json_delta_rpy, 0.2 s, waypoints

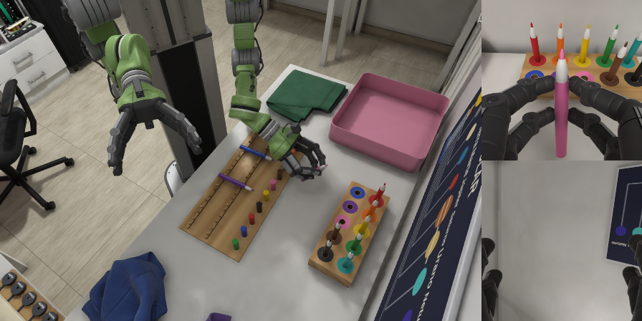R 535 -192 1185, 97 -11 -21, 9 99 -10, 126, tips 18 -74 147, 18 74 147, -18 74 147, -18 -74 147. L 553 171 906, 75 44 -48, 50 -86 0, 9, tips 18 12 146, 18 -13 146, -18 -13 146, -18 13 146. Base. Camera 942 -183 1634, -57 21 -80, 43 90 -7

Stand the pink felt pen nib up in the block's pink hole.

{"right": {"position": {"x": 0.3, "y": 0.1, "z": -0.1}, "ring": {"ring_x": 0.0, "ring_y": 0.1, "ring_z": 0.0}}, "left": {"position": {"x": 50.0, "y": 6.5, "z": -0.3}, "rotation": {"roll": 6.4, "pitch": -10.7, "yaw": -1.6}, "grip": 0.00, "thumb": {"thumb_x": 0.0, "thumb_y": -11.1, "thumb_z": -5.1}, "index": {"index_x": 0.0, "index_y": 14.0, "index_z": -6.0}, "middle": {"middle_x": 0.0, "middle_y": 16.0, "middle_z": -7.0}, "ring": {"ring_x": 0.0, "ring_y": -16.3, "ring_z": -7.5}}, "base": {"forward": -0.1, "left": -0.1, "turn_left": 0.0}}
